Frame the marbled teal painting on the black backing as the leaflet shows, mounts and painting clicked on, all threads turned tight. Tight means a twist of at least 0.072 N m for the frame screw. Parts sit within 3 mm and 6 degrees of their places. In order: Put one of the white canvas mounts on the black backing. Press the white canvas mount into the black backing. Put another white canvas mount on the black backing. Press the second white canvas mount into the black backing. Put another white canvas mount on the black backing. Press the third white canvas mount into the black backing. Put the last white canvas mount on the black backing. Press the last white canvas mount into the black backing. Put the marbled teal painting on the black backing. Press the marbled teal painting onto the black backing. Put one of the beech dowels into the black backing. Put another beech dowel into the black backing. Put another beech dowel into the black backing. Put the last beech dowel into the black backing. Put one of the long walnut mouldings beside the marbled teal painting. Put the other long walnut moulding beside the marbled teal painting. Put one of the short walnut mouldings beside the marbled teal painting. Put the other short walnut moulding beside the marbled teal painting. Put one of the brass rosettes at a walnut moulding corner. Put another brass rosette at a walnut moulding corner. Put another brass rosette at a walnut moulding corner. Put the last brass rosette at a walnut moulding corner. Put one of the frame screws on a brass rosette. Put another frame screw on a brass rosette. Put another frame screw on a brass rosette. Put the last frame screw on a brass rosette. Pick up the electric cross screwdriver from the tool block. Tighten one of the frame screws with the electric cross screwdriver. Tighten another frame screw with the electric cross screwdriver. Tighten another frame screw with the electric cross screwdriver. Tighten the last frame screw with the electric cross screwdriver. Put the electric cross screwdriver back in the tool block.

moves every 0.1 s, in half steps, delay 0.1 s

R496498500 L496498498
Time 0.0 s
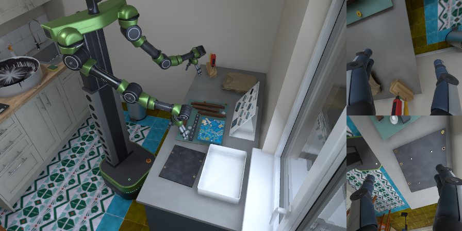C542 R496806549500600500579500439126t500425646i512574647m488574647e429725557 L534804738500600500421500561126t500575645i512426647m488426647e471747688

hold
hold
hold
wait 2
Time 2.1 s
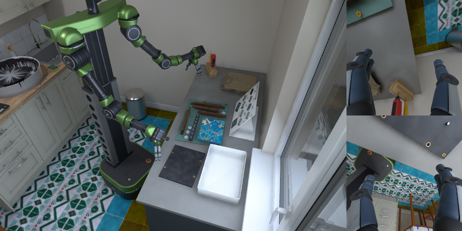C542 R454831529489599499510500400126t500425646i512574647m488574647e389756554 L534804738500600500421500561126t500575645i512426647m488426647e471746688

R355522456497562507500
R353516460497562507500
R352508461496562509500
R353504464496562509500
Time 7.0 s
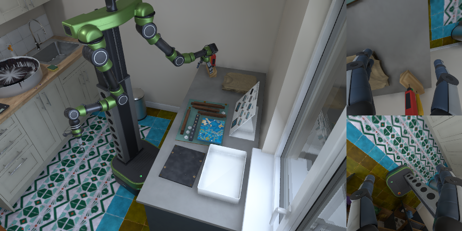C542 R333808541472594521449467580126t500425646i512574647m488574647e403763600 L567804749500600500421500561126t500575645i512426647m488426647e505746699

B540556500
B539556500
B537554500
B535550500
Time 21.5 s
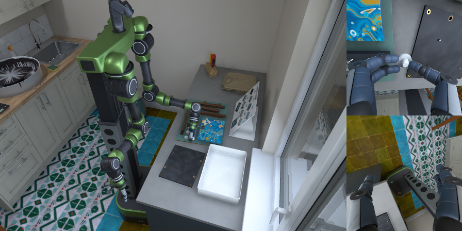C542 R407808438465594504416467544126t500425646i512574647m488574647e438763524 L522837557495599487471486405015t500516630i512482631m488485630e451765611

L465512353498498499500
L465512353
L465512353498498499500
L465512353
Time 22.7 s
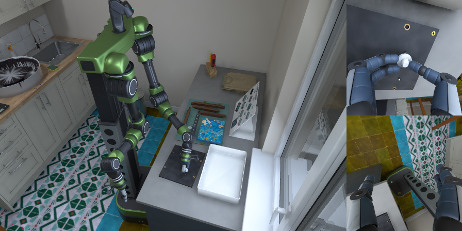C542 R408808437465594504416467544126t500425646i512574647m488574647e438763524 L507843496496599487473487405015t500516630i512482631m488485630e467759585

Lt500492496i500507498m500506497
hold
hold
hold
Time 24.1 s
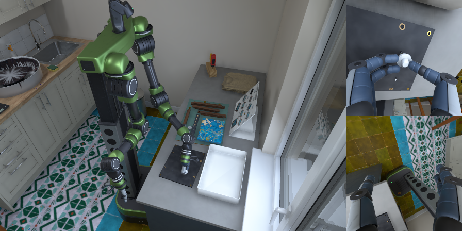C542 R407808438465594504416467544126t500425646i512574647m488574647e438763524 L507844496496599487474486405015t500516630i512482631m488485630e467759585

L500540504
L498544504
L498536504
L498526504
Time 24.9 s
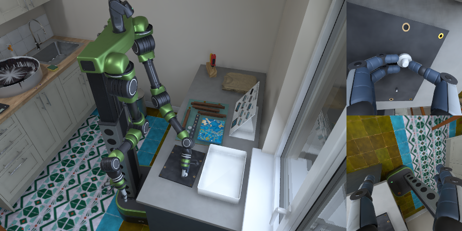C542 R407808438466594504416467544126t500425646i512574647m488574647e438763524 L508853496497599489474489404015t500516630i512482631m488485630e470756580

hold
Lt500491495i500508496
Lt500492495i500507496m500505497
hold
Lt500494496i500506497m500504498
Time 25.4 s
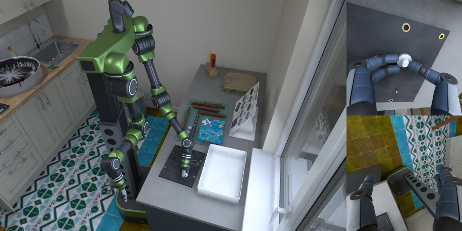C542 R407808438466594504416467544126t500425646i512574647m488574647e438763524 L508853496497599489474489404015t500516630i512482631m488485630e470756580

Lt500498499i500502499m500501499
Lt500501500i500499500m500499500
Lt500503500i500498500m500498500
Lt500504500i500496500m500496500
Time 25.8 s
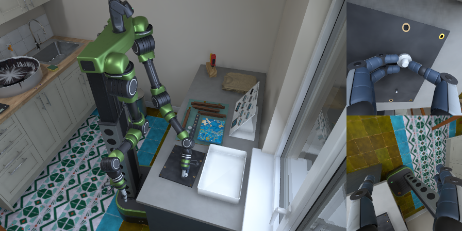C542 R407808438466594504416467544126t500425646i512574647m488574647e438763524 L508853496497599489474489404016t500516629i512481631m488485630e470756580

Lt500505500i500495500m500495500
Lt500505500i500498500m500495500
hold
L498496504
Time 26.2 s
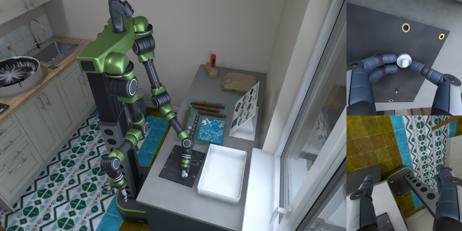C542 R408808438465594504416467544126t500425646i512574647m488574647e438763524 L508853496497599489474489404026t500522630i512477631m488480630e470756579

L498486504
L499476506
L501472512
L505474518
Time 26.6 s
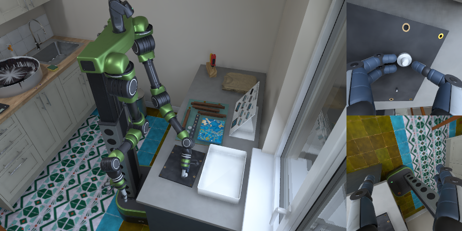C542 R408808438465594504416467544126t500425646i512574647m488574647e438763524 L508851497497599489474489404028t500523630i512477631m488478630e469757582

L508482526
L511490529
L509500524
L505508518
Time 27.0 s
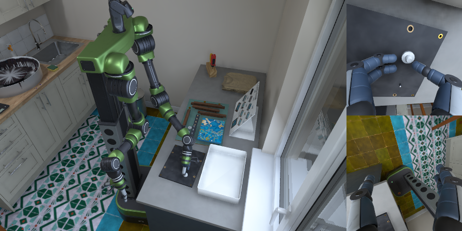C542 R407808438466594504416467544126t500425646i512574647m488574647e438763524 L509849500497599489474489404028t500523630i512478631m488478630e468759585

L502518510
L501524507
L501526503
L499530506
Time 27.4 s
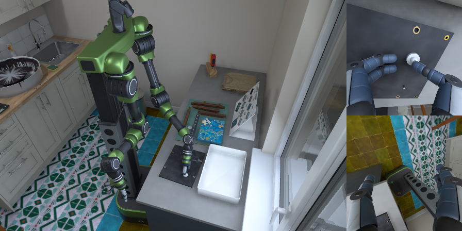C542 R407808438466594504416467544126t500425646i512574647m488574647e438763524 L510851501497599489474488404027t500522628i512478631m488478630e469758584

L499528506
hold
Lt500503505
Lt500504506
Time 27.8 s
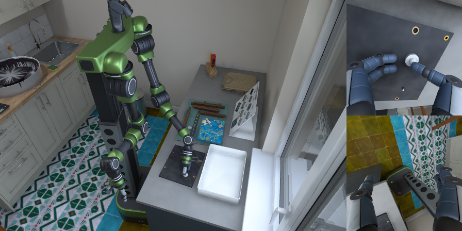C542 R407808438466594504416467544126t500425646i512574647m488574647e438763524 L510852501497599487473487405026t500521626i512478631m488478630e469758584

Lt500504507
Lt500505507
L500518509t500506508
L500494509
L499466515t500507508
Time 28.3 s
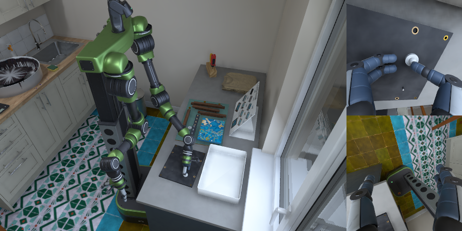C542 R407808438466594504416467544126t500425646i512574647m488574647e438763524 L510851501497599487473487405026t500522629i512478631m488478630e469758584

L503450546504496500500
L506440582502494501500
L508448619500494500500t500498497
L507462640t500496495
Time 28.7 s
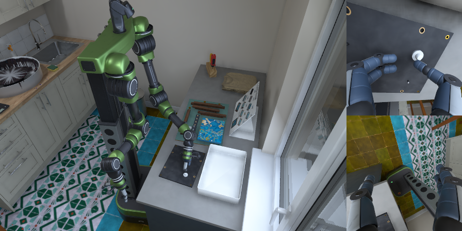C542 R408808437465594504416467544126t500425646i512574647m488574647e438763524 L511844510497599488476488404032t500527634i512478631m488478630e462763595

L508476647500496500500
L512486649500496500500
L513490650500494500500
L511492651
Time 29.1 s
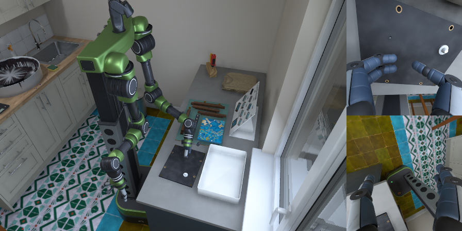C542 R407808438466594504416467544126t500425646i512574647m488574647e438763524 L513841533497599487478487403028t500523630i512478631m488478630e453765608

L511492651500494500500
L511492651
L511492651500494500500
L511492651500496500500
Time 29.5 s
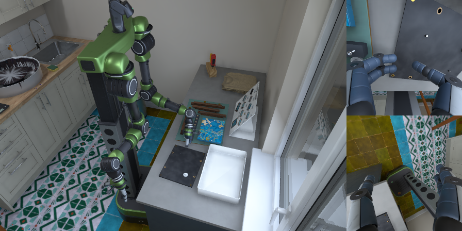C542 R407808438466594504416467544126t500425646i512574647m488574647e438763524 L515839556497599486480486403028t500523630i512478631m488478630e443765614

L511494651500496500500
L512494649500496500500
L512498649500496500500
L512500649500496500500
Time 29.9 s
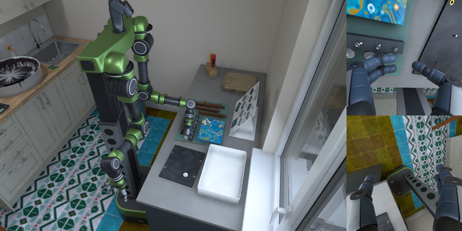C542 R407808438466594504416467544126t500425646i512574647m488574647e438763524 L518838579498599485483485403028t500523630i512478631m488478630e439765613

L512506649500496500500
L512512645500494500500
L509524621
L507532594502496501500
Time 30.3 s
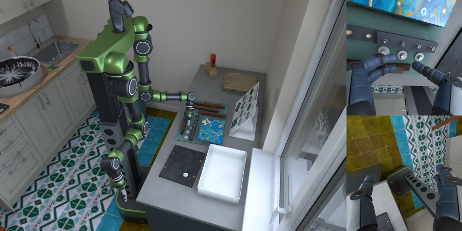C542 R407808438466594504416467544126t500425646i512574647m488574647e438763524 L520839599498599484485484402028t500523630i512478631m488478630e440765612

L502528556502498501500
L502518529
hold
hold
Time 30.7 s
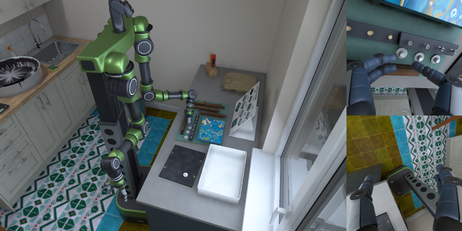C542 R408808438466594504416467544126t500425646i512574647m488574647e438763524 L520844608498599484487484402028t500523630i512478631m488478630e445765612

hold
hold
L500516500
L500532500
L500546500
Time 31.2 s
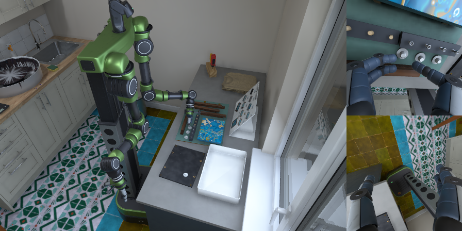C542 R407808438466594504416467544126t500425646i512574647m488574647e438763524 L520846608498599485487485402028t500523630i512478631m488478630e445765612

L500548500
L500544500
L499534502
L497522501
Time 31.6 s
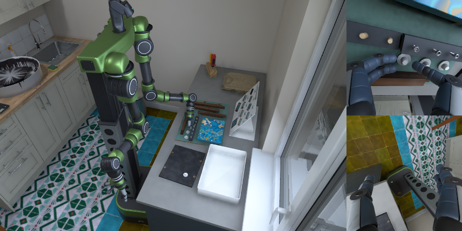C542 R407808438466594504416467544126t500425646i512574647m488574647e438763524 L521853608498599485487485402028t500523630i512478631m488478630e448765613

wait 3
Lm500500501
hold
Lt500495500i500504501m500503501
Li500505500m500505500
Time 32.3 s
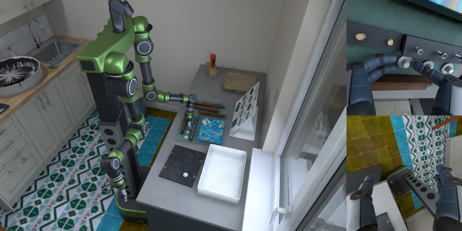C542 R407808438466594504416467544126t500425646i512574647m488574647e438763524 L521854608498599485487485402028t500523630i512478630m488479630e448765613

Lt500495500
Lt500495500i500505500m500505500
Lt500495500i500505500m500505500
Lt500495500i500500501m500505500
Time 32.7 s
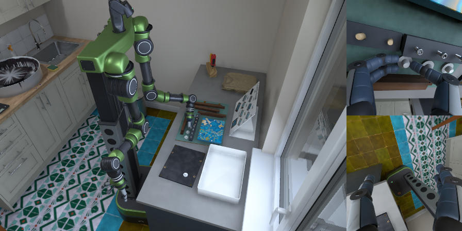C542 R407808438466594504416467544126t500425646i512574647m488574647e438763524 L520854608498599485487485402018t500518630i512482630m488483630e448765613

Lt500500499m500502500
Lt500496497i500504498m500503498
Lt500492495i500507496m500506496
Lt500488493i500509495m500508495
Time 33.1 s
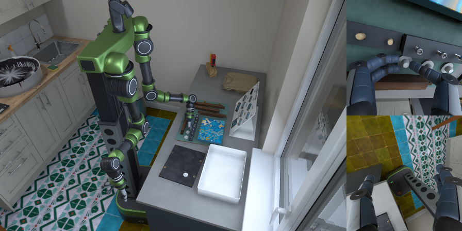C542 R407808438466594504416467544126t500425646i512574647m488574647e438763524 L520854608498599485487485402016t500517629i512482631m488485630e448765613

L498500499m500508496
L498490499
L498480499t500489494
L500468500t500490495i500508496m500507496
L500462500t500492496i500507497m500506497
L500468500
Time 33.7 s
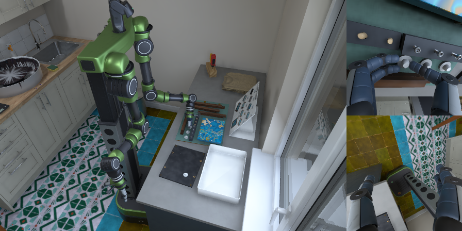C542 R407808438465594504416467544126t500425646i512574647m488574647e438763524 L521851608498599485487485402016t500517629i512482631m488485631e447766613

hold
hold
hold
hold
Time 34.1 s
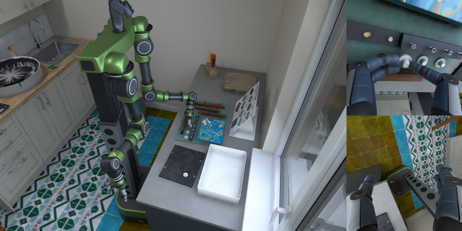C542 R407808438466594504416467544126t500425646i512574647m488574647e438763524 L521848608498599485487485402016t500517629i512482631m488485631e446766613

L491480481
L482462454500502500500
L469454415500504500500
L459460386
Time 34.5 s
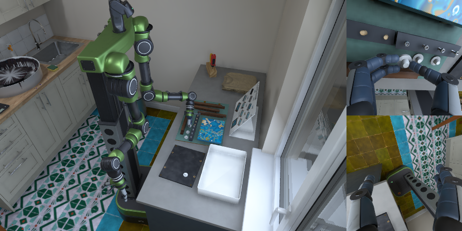C542 R408808438465594504416467544126t500425646i512574647m488574647e438763524 L519844603498599485486485402016t500517629i512482631m488485631e442765612

L453472365500504500500i500508496m500507496
L450482357500504500500t500490495i500509496
L449490354498504499500t500489494m500508495
L447496354497504501500
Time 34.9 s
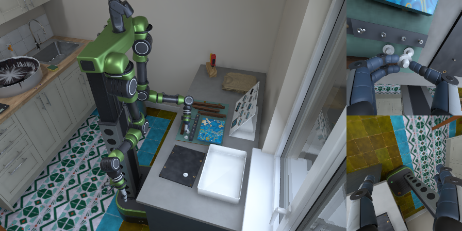C542 R407808438466594504416467544126t500425646i512574647m488574647e438763524 L512840581498599486484486402016t500517629i512482631m488485630e433765614

L448498352497506501500
L448502352
L448500352498506499500
L448502352
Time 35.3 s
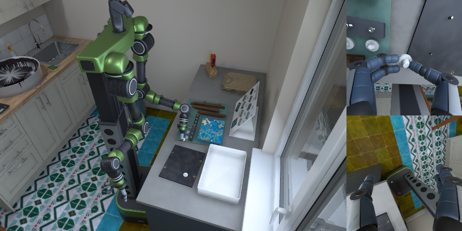C542 R407808438465594504416467544126t500425646i512574647m488574647e438763524 L504840559497599487481487403016t500517629i512482631m488485630e434765618

L448500352498504499500
L448500352497504501500
L449498350497504501500
L449498350497506501500
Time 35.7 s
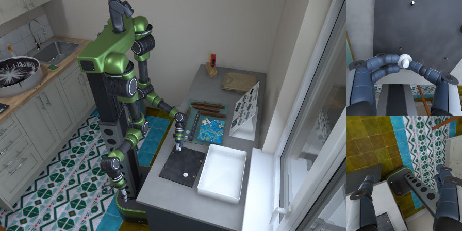C542 R407808438466594504416467544126t500425646i512574647m488574647e438763524 L496840536497599487479487403016t500517629i512482631m488485630e441765617

L448500352
L448504356497506501500
L457512376
L465520402497504501500
